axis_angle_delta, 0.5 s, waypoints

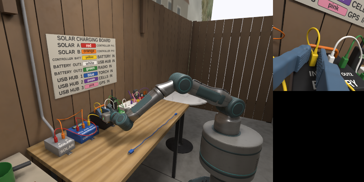R 658 549 114, 99 -12 -2, -12 -99 0, 18. Base. Camera -155 1108 513, 65 -71 -27, -74 -67 0

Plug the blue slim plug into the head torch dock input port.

position: -3.8 0.0 2.5; rotation: -0.29 0.19 0.94 1.7
base: 0.0 0.0 0.0
